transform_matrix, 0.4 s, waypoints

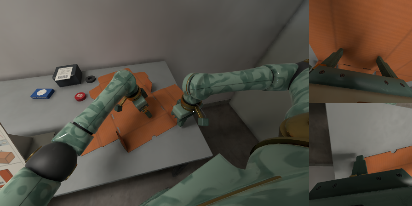R 341 -266 41, -1 11 -99, -3 99 11, 0. L 507 -170 23, 0 -31 -95, 100 3 -1, 100. Base. Camera 169 -38 501, 55 -31 -77, -49 -87 0
right matrix: -0.999 -0.033 -0.007 0.341 -0.033 0.994 0.107 -0.266 0.003 0.108 -0.994 0.041; gripper: 0.000
left matrix: -0.035 0.999 0.003 0.507 0.950 0.034 -0.310 -0.170 -0.309 -0.008 -0.951 0.023; gripper: 0.100
base: 0.000 0.000 0.000

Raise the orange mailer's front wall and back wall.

right matrix: -0.999 -0.033 -0.006 0.349 -0.033 0.994 0.108 -0.267 0.003 0.108 -0.994 0.042
left matrix: -0.042 0.999 0.004 0.509 0.950 0.042 -0.311 -0.173 -0.310 -0.009 -0.951 0.010
